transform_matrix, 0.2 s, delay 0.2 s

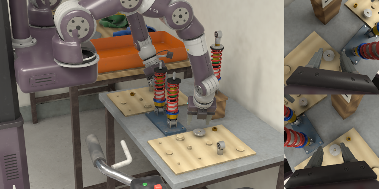R 518 -138 60, 20 47 -86, 91 -41 -1, 57. L 519 131 61, 29 -42 -86, -83 -56 0, 57. Base. Camera -260 -1369 840, 37 82 -43, 91 -40 1
right matrix: 0.361 0.912 0.196 0.518 0.784 -0.411 0.466 -0.138 0.505 -0.014 -0.863 0.060; gripper: 0.057
left matrix: 0.476 -0.832 0.286 0.519 -0.716 -0.555 -0.423 0.131 0.511 -0.003 -0.860 0.061; gripper: 0.057
base: 0.000 0.000 0.000

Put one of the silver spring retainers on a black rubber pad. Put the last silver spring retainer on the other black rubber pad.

right matrix: 0.357 0.911 0.205 0.525 0.784 -0.411 0.465 -0.139 0.508 -0.005 -0.861 0.051
left matrix: 0.482 -0.824 0.298 0.525 -0.709 -0.567 -0.420 0.131 0.515 -0.009 -0.857 0.051
